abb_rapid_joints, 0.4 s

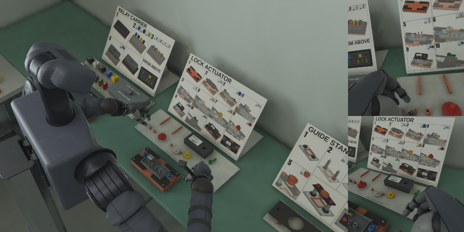R joints 18 55 -46 118 58 -38 39, 421 -112 122, -18 56 -81, 95 31 0, 14, tips 15 26 124, 15 67 125, 6 43 74, -10 40 66, -21 39 60. L joints -12 43 -19 119 1 -50 83, 458 261 62, 30 -36 -89, -86 -50 -9, 7, tips 15 -31 125, 16 -62 126, 6 -43 74, -10 -41 65, -21 -39 60. Torso joints 846. Camera -113 -804 1388, 38 56 -73, 82 -57 -1
T_ROB_R: MoveAbsJ [17.6,55.0,-45.9,118.3,58.4,-37.6,38.8], vmax, fine, tool0;
T_ROB_R: g_MoveTo 14.1;
T_ROB_R: Set_thumb [14.6,26.1,124.3];
T_ROB_R: Set_index [15.3,67.3,125.3];
T_ROB_R: Set_middle [6.3,43.2,73.8];
T_ROB_R: Set_ring [-9.9,40.2,65.7];
T_ROB_R: Set_little [-21.4,38.6,59.7];
T_ROB_L: MoveAbsJ [-12.3,43.2,-18.8,118.7,1.1,-49.6,83.4], vmax, fine, tool0;
T_ROB_L: g_MoveTo 6.9;
T_ROB_L: Set_thumb [15.5,-30.9,124.9];
T_ROB_L: Set_index [15.5,-62.3,125.8];
T_ROB_L: Set_middle [6.2,-43.4,74.4];
T_ROB_L: Set_ring [-9.5,-40.7,65.4];
T_ROB_L: Set_little [-21.5,-39.3,59.6];
Set_torso [845.9];

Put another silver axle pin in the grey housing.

T_ROB_R: MoveAbsJ [17.7,55.0,-46.0,118.2,58.5,-37.6,38.8], vmax, fine, tool0;
T_ROB_R: g_MoveTo 14.2;
T_ROB_R: Set_thumb [14.3,26.1,124.3];
T_ROB_R: Set_index [15.2,67.2,125.3];
T_ROB_R: Set_middle [6.3,43.3,73.6];
T_ROB_R: Set_little [-21.2,38.6,59.8];
T_ROB_L: MoveAbsJ [-11.3,41.9,-19.5,116.9,0.5,-49.3,83.1], vmax, fine, tool0;
T_ROB_L: g_MoveTo 6.8;
T_ROB_L: Set_thumb [15.4,-30.7,124.9];
T_ROB_L: Set_index [15.9,-61.4,125.8];
T_ROB_L: Set_middle [6.1,-43.5,73.9];
T_ROB_L: Set_ring [-9.5,-40.7,64.6];
T_ROB_L: Set_little [-21.3,-39.4,59.5];
